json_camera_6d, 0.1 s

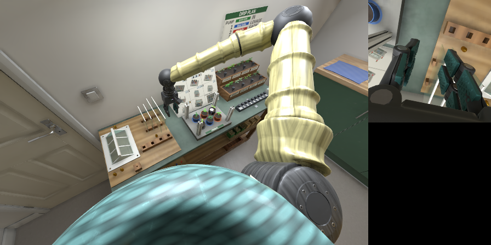R -78 -73 804, 1 61 79, -87 40 -30, 44. Base. Head -25 53. Camera 1665, 0 -60 -80
{"arm": {"position": [-0.078, -0.073, 0.804], "rotation": [0.499, 0.685, -0.530, -0.867, 0.399, -0.300], "gripper": 0.044}, "base": [0.000, 0.000, 0.000], "head": [-0.436, 0.926]}

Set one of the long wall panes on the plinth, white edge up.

{"arm": {"position": [-0.120, -0.075, 0.824], "rotation": [0.502, 0.691, -0.520, -0.865, 0.398, -0.305], "gripper": 0.044}, "base": [0.000, 0.000, 0.000], "head": [-0.433, 0.925]}
